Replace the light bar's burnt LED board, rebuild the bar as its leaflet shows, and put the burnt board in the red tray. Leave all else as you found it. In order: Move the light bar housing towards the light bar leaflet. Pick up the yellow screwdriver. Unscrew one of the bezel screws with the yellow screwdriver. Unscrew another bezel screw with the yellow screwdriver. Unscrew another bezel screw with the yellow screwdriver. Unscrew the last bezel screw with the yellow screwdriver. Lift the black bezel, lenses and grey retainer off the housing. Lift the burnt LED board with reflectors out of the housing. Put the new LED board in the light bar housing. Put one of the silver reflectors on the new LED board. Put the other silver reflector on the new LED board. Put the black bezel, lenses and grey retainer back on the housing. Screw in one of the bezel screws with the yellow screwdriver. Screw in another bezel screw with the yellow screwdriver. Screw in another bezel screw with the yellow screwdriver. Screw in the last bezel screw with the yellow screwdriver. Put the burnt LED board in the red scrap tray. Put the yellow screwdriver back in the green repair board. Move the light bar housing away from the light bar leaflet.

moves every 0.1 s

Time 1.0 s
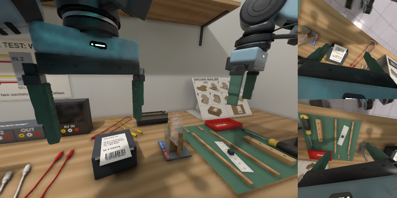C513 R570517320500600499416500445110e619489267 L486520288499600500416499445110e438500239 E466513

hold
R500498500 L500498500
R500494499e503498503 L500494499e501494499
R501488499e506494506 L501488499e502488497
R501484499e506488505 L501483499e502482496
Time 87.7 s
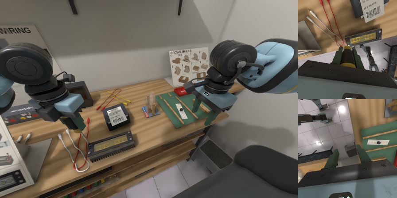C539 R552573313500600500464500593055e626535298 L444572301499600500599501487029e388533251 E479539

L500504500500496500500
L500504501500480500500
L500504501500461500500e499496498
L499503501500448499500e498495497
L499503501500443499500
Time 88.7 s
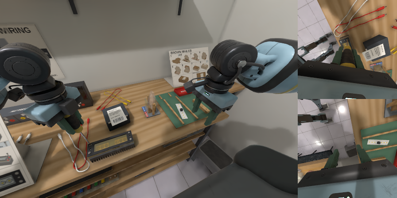C539 R552573313500600500464500593055e626535298 L443572301500600499521501598029e387529249 E479539

L500503500500440500500e500492497
L500502500500439500500
L500503500501439500500
L500502499501440500500e500493497
L500502500500440500500e500490496
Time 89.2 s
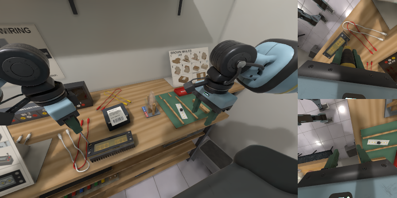C539 R552573313500600500464500593055e626535298 L443572300500600500415500553029e387525248 E479539

L500502500500440500500
L501502500500440500500e502490498
L501502500500440500500
L501502500500439500500e503489498
L501502501500439500500
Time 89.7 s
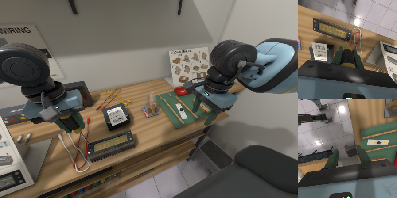C539 R552573313500600500464500593055e627535298 L444572300500600500416500446029e388519246 E479539

L501502501500440500500
L501502501500440500500e504490499
L501502501500443500500
L500502501500460500500
L500501501500481499500
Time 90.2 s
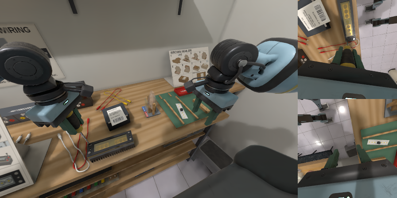C539 R552572313500600500464500593055e626535298 L444571300499600500499500400029e390514245 E479539

L500498500500506499500e500498499
L500494500500528500500
L500493499501545500500
L499497499500554500500e497508501
L499500500500558500500
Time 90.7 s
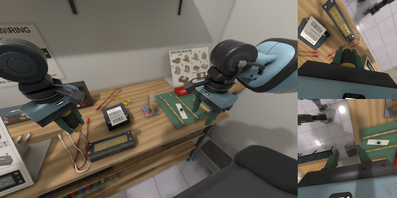C539 R552572313500600500464500593055e626535298 L444570300500600501446500416029e389516245 E479539

L499500500500559500500
L499500500500559500500e498509502
L499500500501559501500
L499500500501560500500
L499500500500560500500e499509503
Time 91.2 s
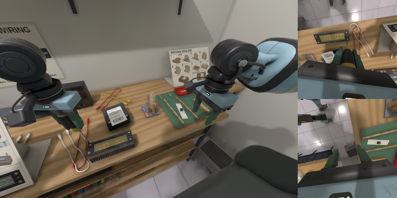C539 R552572313500600500464500593055e626535298 L443569300501600501401500512029e387522247 E479539

L499501501500559501500
L500500501500559501500e500507503
L499501501500559500500
L500499502500560500500e500508503
L500500501500559500500
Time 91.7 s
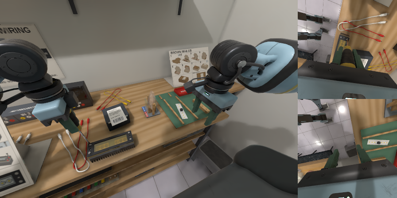C539 R552573313500600500464500593055e627535298 L443570301500600500466500594029e387527248 E479539

L501500501500559500500e501504502
L501501501501560500500
L501500501501560500500
L501500500500559500500e501506503
L501500500500559500500
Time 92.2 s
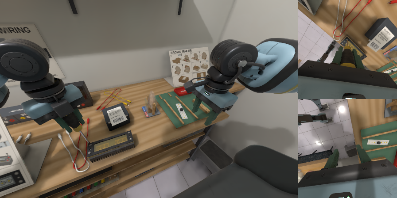C539 R552572313500600500464500593055e627535298 L444570301500600499570500572029e388530250 E479539

L501500500500560500500
L501500500500557500500e501504502
L500501500500544500500
L500502500501529500500
L501505499500515500500
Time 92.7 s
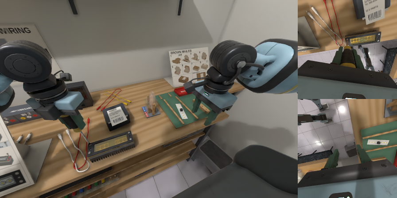C539 R552573313500600500464500593055e626535298 L444571301500600500600500491029e388534251 E479539

L500506500
L500504500
hold
hold
L500503500500480499500
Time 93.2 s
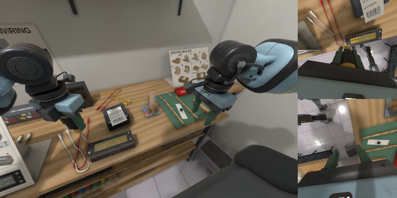C539 R552573313500600500464500593055e626535298 L444572301499600500599501487029e388534251 E479539

L499503500500459499500
L499503501500447500500e498495497
L499503501500443500500
L499503501500440500500
L499503500500439500500e498493496
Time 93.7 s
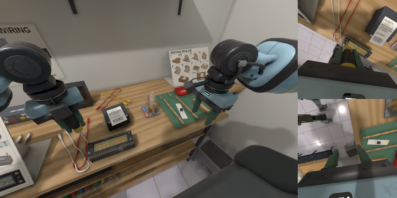C539 R552572313500600500464500593055e626535298 L443571301500600499570501572029e387532250 E479539

L499503500500439500500
L499503500500440500500
L499503500500440500500e498494497
L499503499500439500500
L500502499500439500500
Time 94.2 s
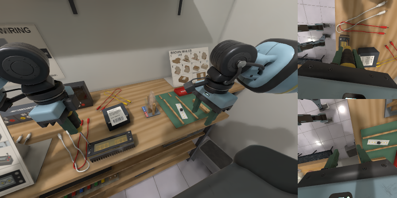C539 R552573313500600500464500593055e626535298 L443571301501600499466501594029e387528249 E479539

L500502499500439500500e501492498
L500502500500439500500
L500502499500440500500e500490496
L501502500500439501500
L501502500500439501500
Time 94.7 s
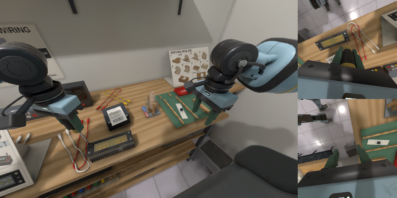C539 R552572313500600500464500593055e626535298 L443571300501600500401500511029e387523247 E479539

L501502500500439500500e502490498
L500502500500439500500
L501502500500439500500
L501502501500440500500e503491499
L501502501500440500500
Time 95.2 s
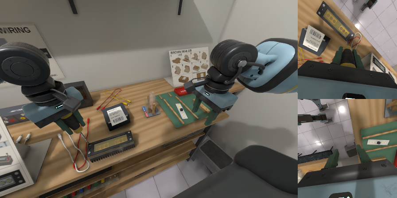C539 R552572313500600500464500593055e626535298 L444571300500600501447500415029e388518246 E479539

L501502501500443500500
L500502501500460500500e502494499
L500501501500481499500
L500497500500506500500
L500494499500527500500
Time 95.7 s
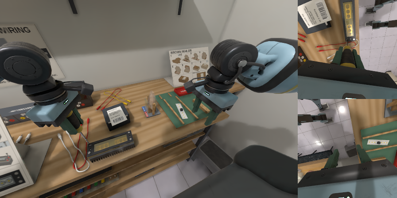C539 R552572313500600500464500593055e627535298 L444571300499600500496500400029e389516246 E479539

L500494499500544500500e498504500
L499498499500554500500e498506501
L499499500500559500500
L498500500500559500500
L498500500500559500500e497510501
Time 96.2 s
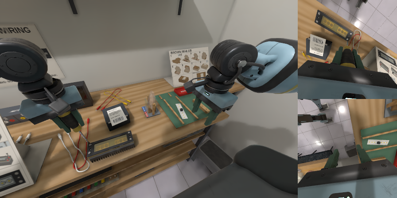C539 R552573313500600500464500593055e627535298 L444570300500600500415500447029e388521246 E479539

L499500500500559500500
L499500500500560500500e499507502
L499500501501560500500
L499500501501559500500
L499501501500559501500e499508502
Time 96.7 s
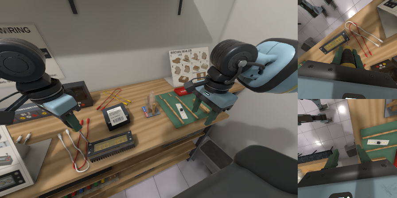C539 R552572313500600500464500593055e627535298 L443570300501600500415501553029e387526248 E479539

L500500501500559501500
L501500501500560500500e501505503
L500501501500560500500
L500500501501559500500
L501500501501559500500e501506503
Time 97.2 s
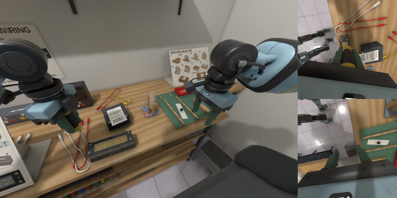C539 R552572313500600500464500593055e627535298 L443570301500600500510500599029e387530249 E479539

L501500501500559500500
L501500501500560500500
L501500501500560500500e501507503
L501500500500559500500
L502500499501556500500e501501501
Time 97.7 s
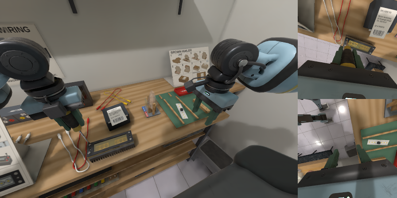C539 R552572313500600500464500593055e627535298 L444569301500600499594500535029e388533251 E479539

L501501499501544500500e500492498
L500502500500529500500
L500505500500515500500
L500505500e499501499
L500504500e499500499
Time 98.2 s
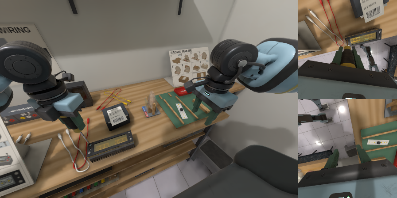C539 R552572313500600500464500593055e627535298 L444571301499600500599501487029e388532251 E479539

Le499500499
hold
hold
L500504501500475499500
L499504501500450499500e499497498
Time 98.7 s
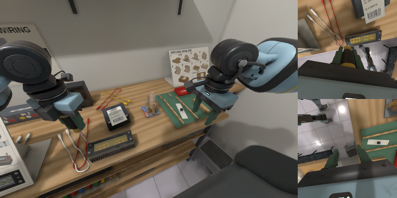C539 R552572313500600500464500593055e627535298 L444571301499600500600501501029e388531250 E479539

L499503501500441500500e499492497
L499503501500440500500
L499503500500440500500
L499503500500440500500e499494496
L499503500500439500500
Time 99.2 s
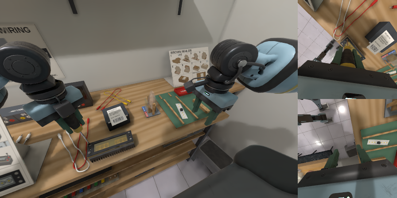C539 R552572313500600500464500593055e626535298 L443571301500600499545501589029e387528249 E479539

L499503500500439500500
L499503500500440500500e498493495
L499503499500439500500
L500503499500439500500
L500503499500440500500e499491495
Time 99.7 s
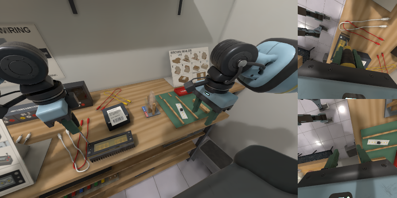C539 R552572313500600500464500593055e626535298 L443571301501600500438501579029e387524247 E479539

L500503499500440500500
L500503500500440500500
L501503500500439500500e502491498
L501503500500439500500
L501502500500440500500e503489498
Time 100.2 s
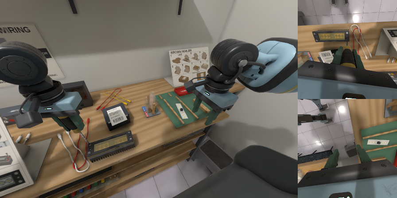C539 R552572313500600500464500593055e626535298 L443571300500600501402501479029e388519246 E479539

L501502500499440500500
L501502500499440500500
L501502501500440500500e505487498
L501502501500440500500
L501502501500444500500
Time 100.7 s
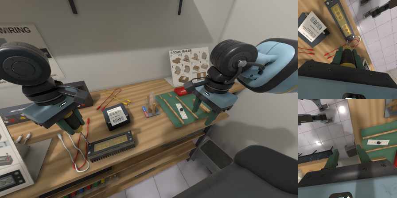C539 R552572313500600500464500593055e626535298 L444571300499600501476500403029e390513245 E479539

L501502501500465500500
L500502500500487499500
L500502500500497499500
hold
hold
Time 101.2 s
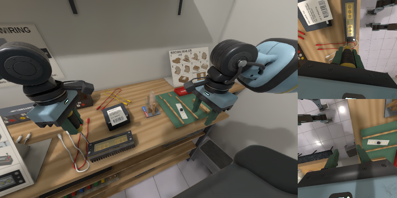C539 R552572313500600500464500593055e627535298 L444571301499600501507501400029e390511245 E479539

L501497500500504500500
L501493500500512500500
L500489500500530500500e500500500
L500490500500548500500e499503501
L506492502500553500500e502505506
